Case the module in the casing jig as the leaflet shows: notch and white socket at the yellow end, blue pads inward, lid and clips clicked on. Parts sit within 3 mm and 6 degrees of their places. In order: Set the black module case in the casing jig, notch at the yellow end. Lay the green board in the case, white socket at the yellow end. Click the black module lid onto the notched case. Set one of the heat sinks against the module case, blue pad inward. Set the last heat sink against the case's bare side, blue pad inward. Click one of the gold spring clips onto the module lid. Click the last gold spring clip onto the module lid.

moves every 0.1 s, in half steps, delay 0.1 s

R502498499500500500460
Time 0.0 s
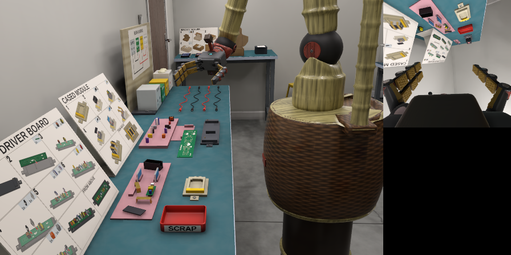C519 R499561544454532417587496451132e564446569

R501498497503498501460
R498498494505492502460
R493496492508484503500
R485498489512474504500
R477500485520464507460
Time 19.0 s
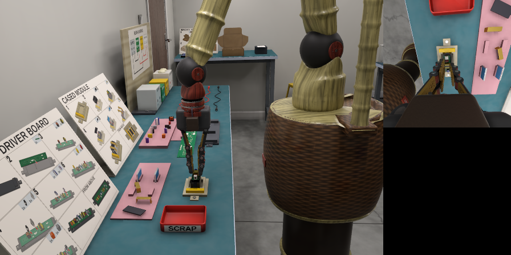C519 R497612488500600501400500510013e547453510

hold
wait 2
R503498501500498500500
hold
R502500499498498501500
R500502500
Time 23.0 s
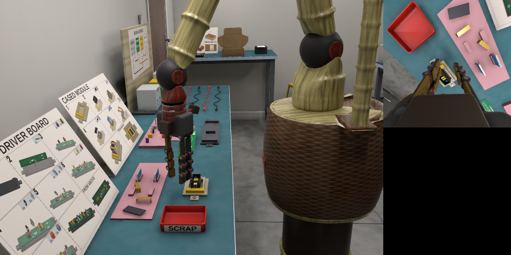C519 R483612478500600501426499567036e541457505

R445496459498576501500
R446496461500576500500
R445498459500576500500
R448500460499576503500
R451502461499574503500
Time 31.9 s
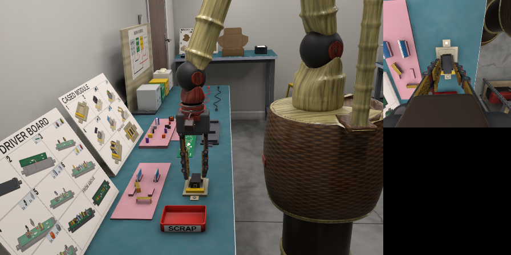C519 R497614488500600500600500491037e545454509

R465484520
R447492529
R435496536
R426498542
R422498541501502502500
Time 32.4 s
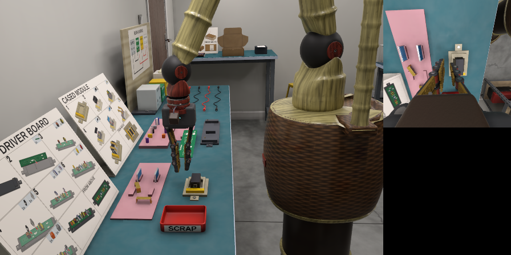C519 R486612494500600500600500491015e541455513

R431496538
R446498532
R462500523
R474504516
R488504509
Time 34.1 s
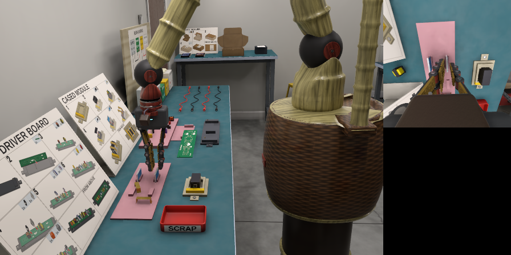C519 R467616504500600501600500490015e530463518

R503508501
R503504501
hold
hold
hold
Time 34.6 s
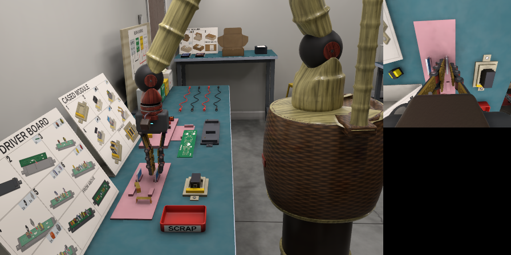C519 R467618503500600500600500490011e528464517

hold
hold
hold
hold
R501492504
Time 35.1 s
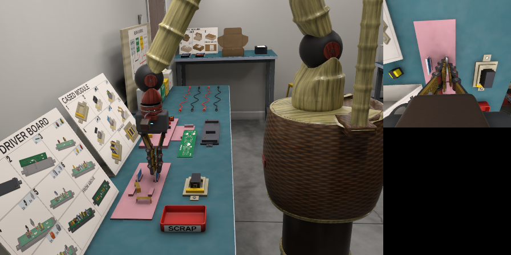C519 R467618503500600500600500490004e528464517

R501486504
R503474501
R506466498
R515460494
R525460488
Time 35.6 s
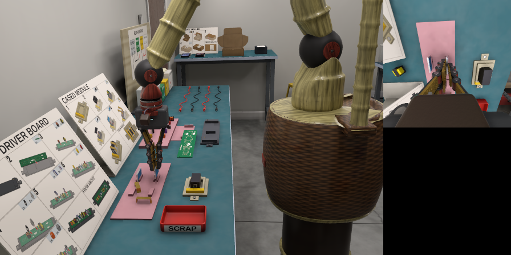C519 R467614503499600500600501490004e531462518

R541466478
R555476470501500497500
R568488465
R575494460
R571496462
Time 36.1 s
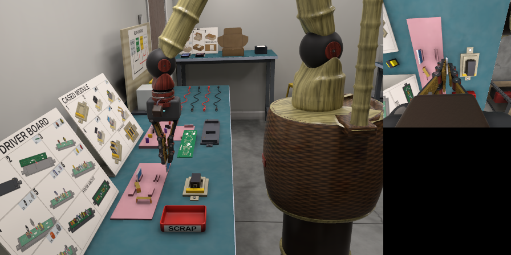C519 R478607497500600501600500490004e540455515

R560496468
R543500479
R527504487
R515504494
R508504499
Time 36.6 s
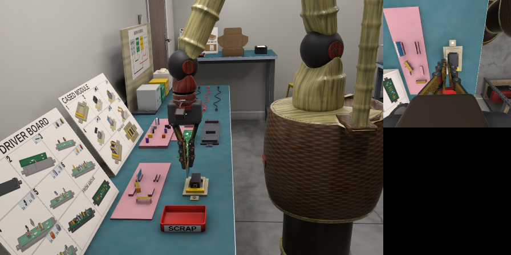C519 R492608489500600501600500490004e547452511

hold
hold
hold
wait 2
R501498502
R501500502
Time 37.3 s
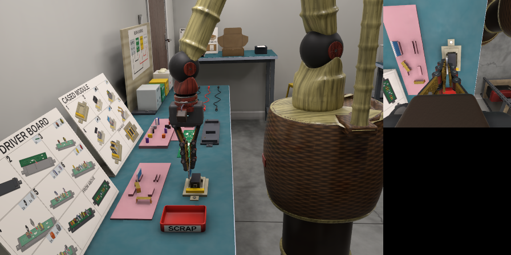C519 R493609488500600500600500490004e547452511

R501502502
R503504501
R503508501
R503510501
R503512503
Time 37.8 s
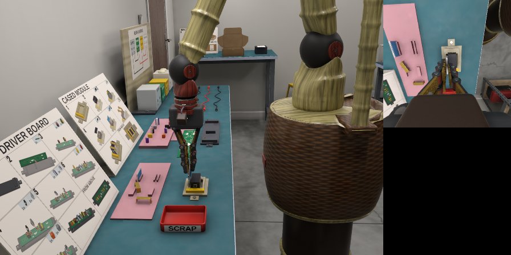C519 R493611488500600500600500490004e546453510

R503514503
R503514503
R503510501
R503508501
R503506501
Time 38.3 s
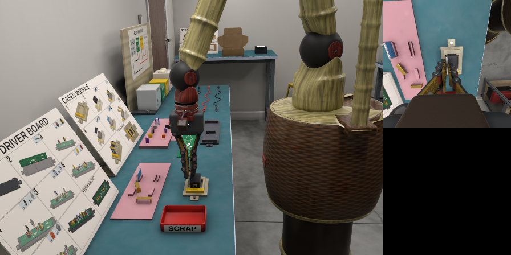C519 R493615488500600500600500490004e543456509

R503504501
hold
hold
hold
R503498503498500501510
R501498504498500501507
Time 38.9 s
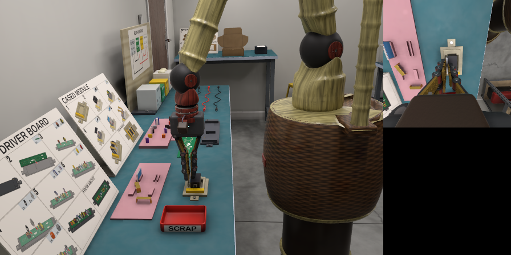C519 R493616488500600500600500490004e542457509

hold
hold
hold
hold
R504498500
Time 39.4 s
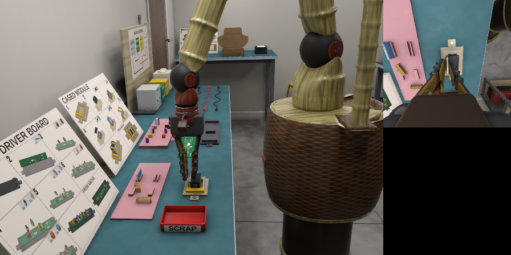C519 R493616488500600500600500490012e542457509

hold
R503498501
hold
hold
R503494501
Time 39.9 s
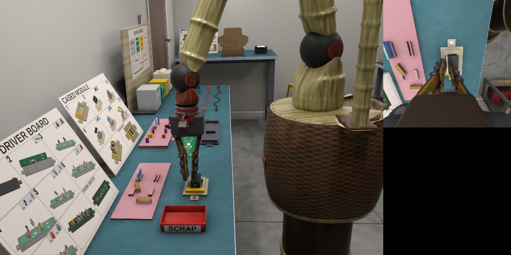C519 R493616488500600500600500490012e543457509

R501488502500500500503
R497480503500500500503
R490476506500500500503
R477480513500500500503
R462486517500500500503
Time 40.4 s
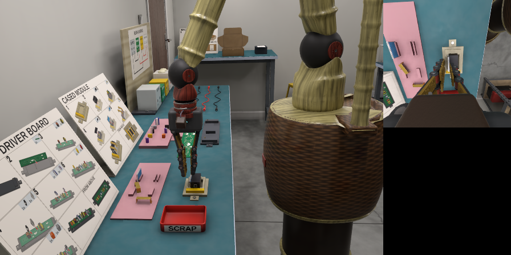C519 R491613489500600500600500490013e544455510

R445492524
R432494529
R421496535
R416496537
R416498537
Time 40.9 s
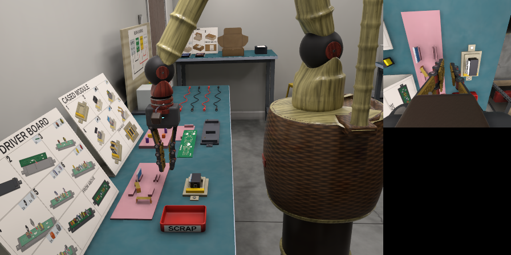C519 R474612496501600500600499490016e536458514

R421496533
R434496528
R447496523
R462500519
R477504513
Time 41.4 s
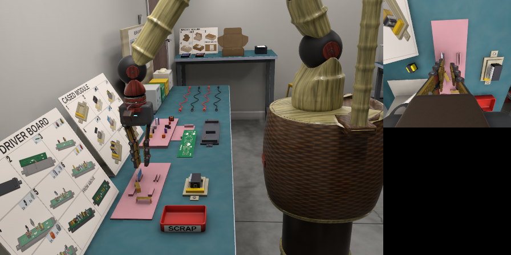C519 R455612504501600500599499490016e526465518

R490504506
R497502503
R501500502
hold
hold
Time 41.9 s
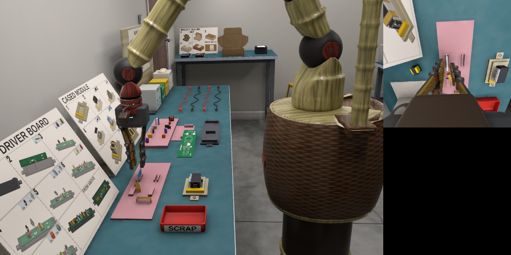C519 R453614505500600500600500490016e523467519

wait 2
R503498501
R503502503501498502500
R503508503
R503510503
R503514503
R501512502498500501484
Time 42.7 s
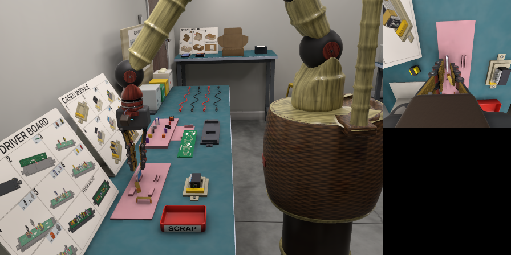C519 R453616505500600500600500491016e522468518

R503508501
R503504501
hold
hold
hold
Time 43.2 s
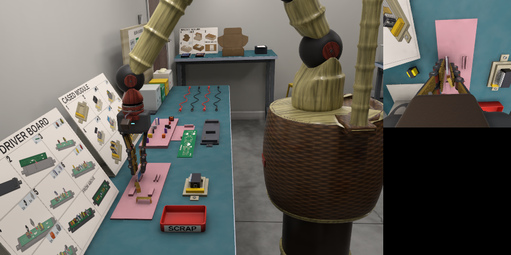C519 R453618505499600500600501491011e522470518

hold
hold
hold
hold
R501492502
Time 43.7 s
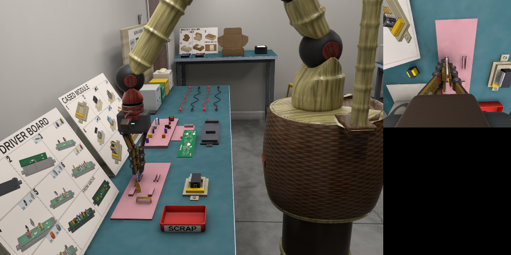C519 R453618505499600500600501491004e522469518

R501486502
R503476503
R503468503500498500500
R506460500500490500500
R514460497500480500500
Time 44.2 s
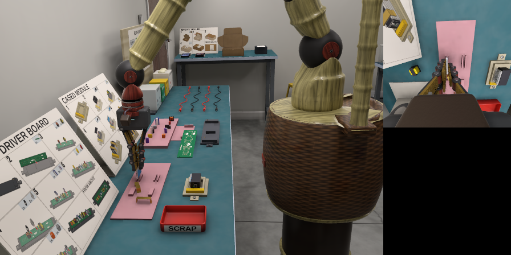C519 R453614505499600500600501492004e524467519

R521466494500468500500
R526474494500456500500
R533486491500442500500
R538492487500432500500
R544496487499426498500
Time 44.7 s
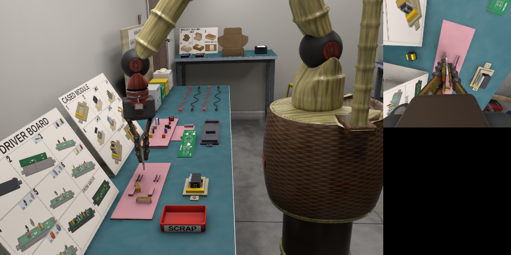C519 R458607503499600500597501526004e530461519

R544496487499422498500
R544496487500420500500
R544496487500420500500
R547498488500420500500
R546498486499420498500
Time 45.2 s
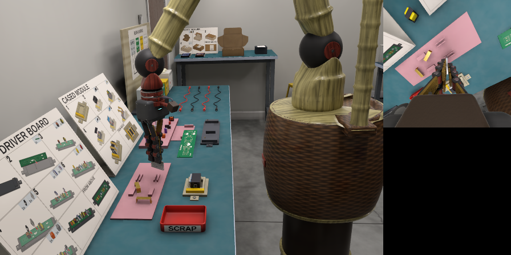C519 R470607499499600500556501583004e536457517

R544496485499420498500
R544496487499420498500
R544496487498420501500
R546496486498420501500
R544496487500420500500
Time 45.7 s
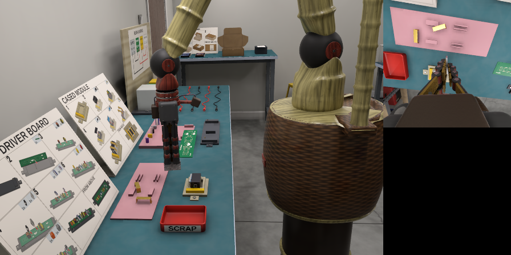C519 R481607495500600499484501599004e542454515

R544496487500420500500
R544498487499422498500
R544498487499422498500
R544498487500424500500
R541496488498428501500
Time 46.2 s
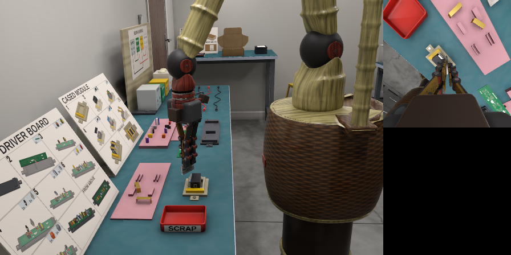C519 R493607490501600500422501563004e548452513

R535496491499438498500
R528496494500450500500
R522500496500464500500
R516504496498476501500
R508504499
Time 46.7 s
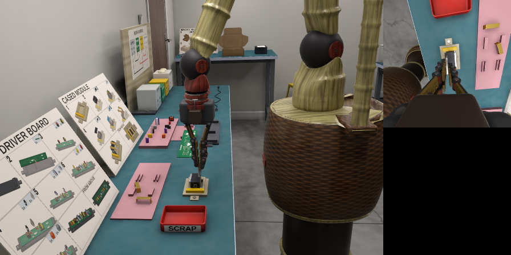C519 R501607488500600500401500515004e552450511

R503502503499496498500
R501500504
R501498502500500500500
hold
hold
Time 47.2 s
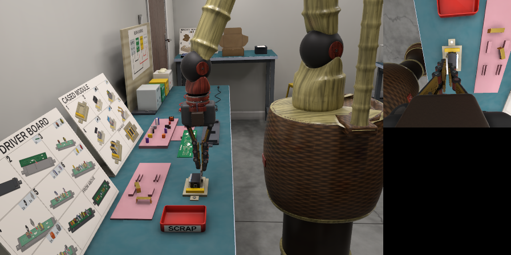C519 R501609487501600500400501510004e552451511

hold
hold
R503498501
R503500501501500502500
R501502502
R500504500
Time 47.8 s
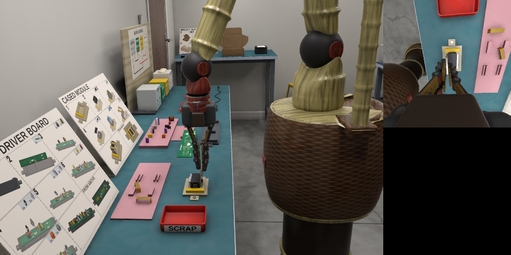C519 R502609487501600500400501510004e552451511

R500508500
R501510502
R501512502
R501514502
R501514502
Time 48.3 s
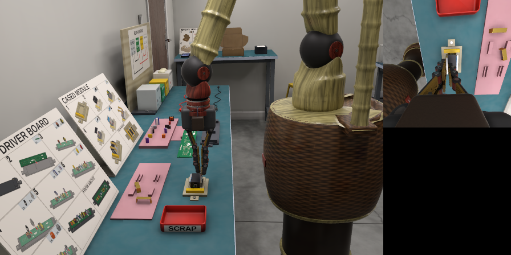C519 R501612487500600500400500510004e550453510

R501512504
R503508503
R503506501
R503502501
R501500502
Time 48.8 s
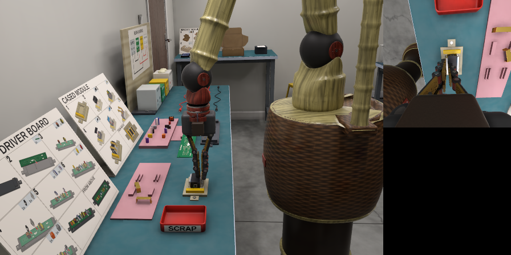C519 R501616487500600500400500510004e547455509

hold
hold
hold
R503498501498500501510
R503498501498500501507
hold
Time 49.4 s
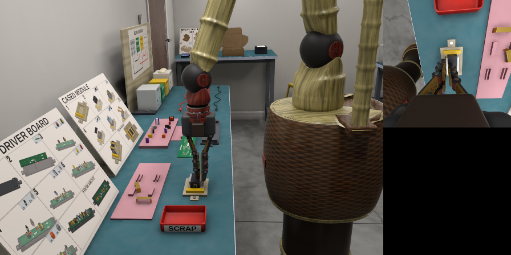C519 R501616487500600500400500510004e547455509

hold
hold
hold
hold
hold
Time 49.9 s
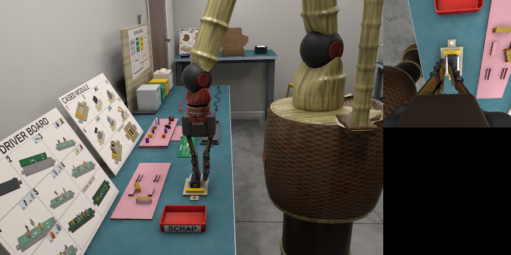C519 R501616487500600500400500510012e547455509

R501494502
R501488502500500500539
R496480500
R490476495
R476478488
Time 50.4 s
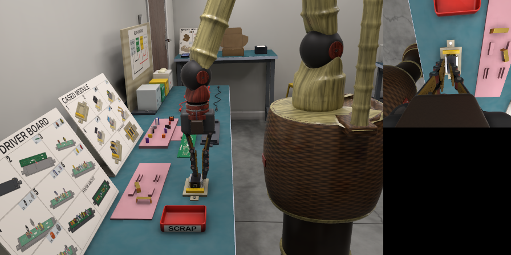C519 R500614487500600500400500510013e548454509

R460486481
R443492475
R430496469
R419498463
R413498459
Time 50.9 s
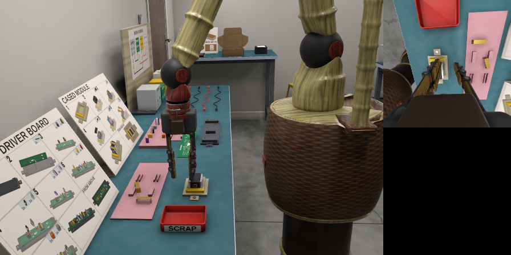C519 R483612479501600500400501510047e540458506

R416498460
R423498463
R437504471
R451510478
R467512487
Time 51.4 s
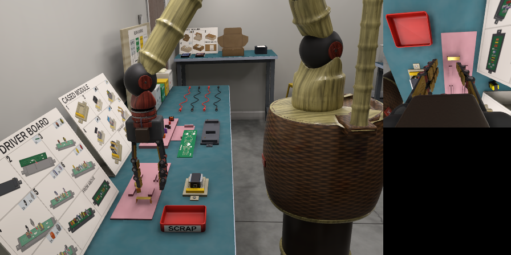C519 R465613470501600500400501510052e531466501

R480512493
R492510497
R500506500
hold
hold
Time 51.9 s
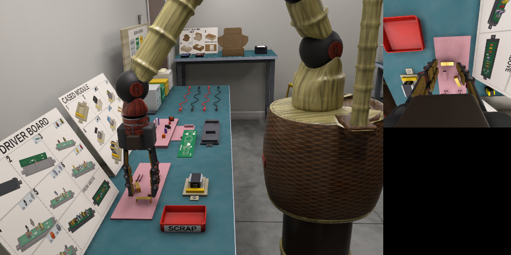C519 R461617469500600500400500510052e527471499

hold
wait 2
R501498502500502500500
R501502502
R501508502
R503512501501502502500
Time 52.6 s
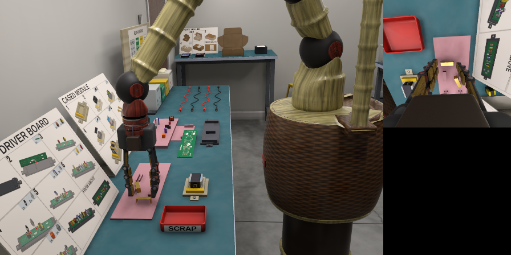C519 R461617469500600500401500511052e527471499

R503514501
R503512501500500500479
R501508502
R501504502
hold
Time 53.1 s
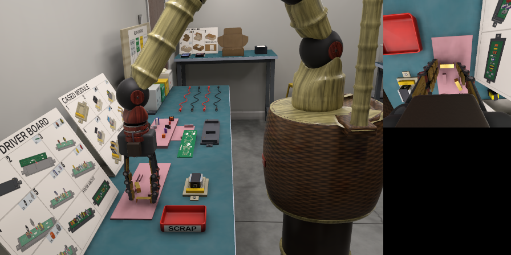C519 R460621468500600500401500511051e525474498

hold
hold
hold
hold
hold
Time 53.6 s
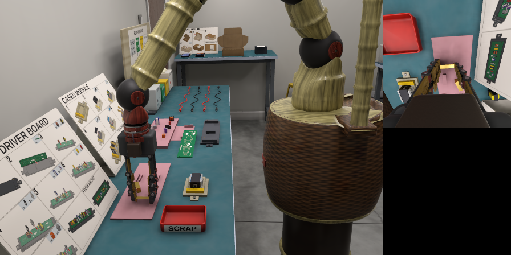C519 R461622468500600500401500511039e525474498

hold
R503492503
R503486503
R503476503
R506468504
R516462507
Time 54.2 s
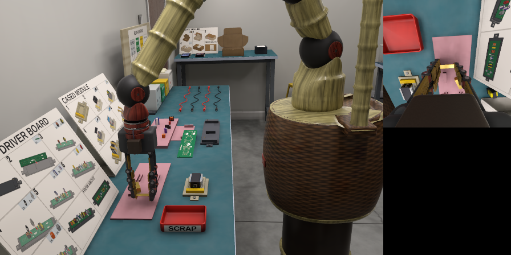C519 R461618469500600500401500511039e526472499

R528462512
R544466519
R558474527
R573484532500498500500
R583492536
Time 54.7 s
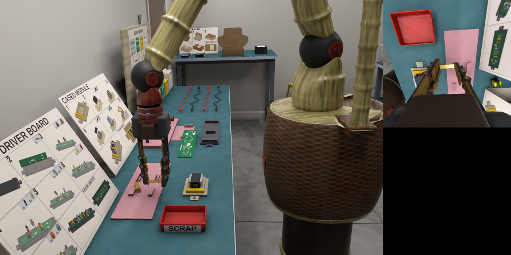C519 R471611473499600500401499511039e534463502

R585496537
R583496536
R570496531
R557498525
R540500519
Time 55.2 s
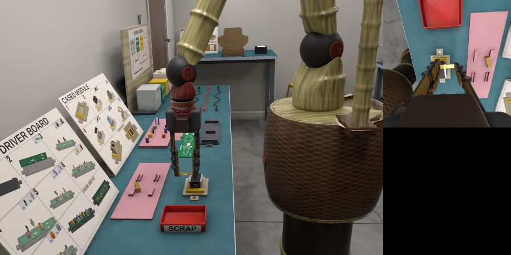C519 R492610482499600500401499510039e545455507

R527504513
R516504509
R508504503500498500500
hold
R501498502500500500500
